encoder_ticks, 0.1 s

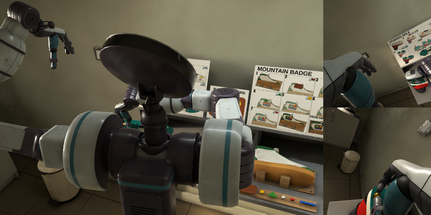R joints 85 -2 -92 81 51 -57 44, 620 376 214, 0 0 -100, 67 74 1, 4, tips 25 40 133, 27 75 136, 9 55 89. L joints -3 90 57 114 93 -96 24, 454 521 681, 0 0 -100, -100 0 0, 119, tips 21 14 152, 30 -130 154, 6 -130 154. Torso joints 558. Base. Camera -634 -244 1216, 79 26 -56, 24 -97 -10
3017,2024,999,2970,2630,1397,2553,4,25,40,133,27,75,136,9,55,89,2010,3068,2693,3349,3104,950,2324,119,21,14,152,30,-130,154,6,-130,154,558,0,0,2048

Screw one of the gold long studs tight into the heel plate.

3018,2024,999,2970,2629,1396,2553,4,16,41,133,36,74,136,9,55,89,2010,3068,2693,3349,3104,950,2324,119,21,14,152,30,-130,154,6,-130,154,558,0,0,2048
